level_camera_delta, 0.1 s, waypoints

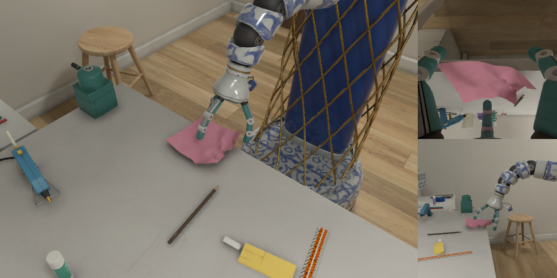R 30 602 661, -27 91 -30, 35 -20 -92, 133, tips 0 -75 147, 64 37 147, -65 37 147. Camera 618, 0 69 72, 100 -1 0

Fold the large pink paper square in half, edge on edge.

R500504500500500500501t500500499i500500500m500500500
